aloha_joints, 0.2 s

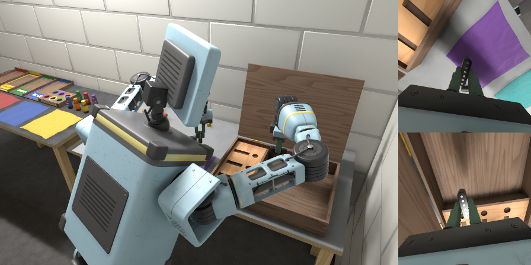R joints 136 34 -98 85 102 -91 -61, 579 -197 155, 0 1 -100, -94 -35 -1, 17. L joints 132 35 -87 116 -78 94 -53, 432 120 152, 0 0 -100, -71 70 0, 17. Torso joints 347. Base. Camera -307 -655 891, 57 60 -56, 71 -70 -3
[2.300, 0.612, -1.525, 2.028, -1.370, 1.640, -0.921, 0.16, 2.373, 0.597, -1.709, 1.481, 1.783, -1.589, -1.056, 0.16, 0.347, 0.000, 0.000, 0.000]

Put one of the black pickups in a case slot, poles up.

[2.300, 0.615, -1.524, 2.030, -1.370, 1.640, -0.922, 0.00, 2.374, 0.595, -1.709, 1.481, 1.783, -1.591, -1.055, 0.00, 0.347, 0.000, -0.019, -0.020]
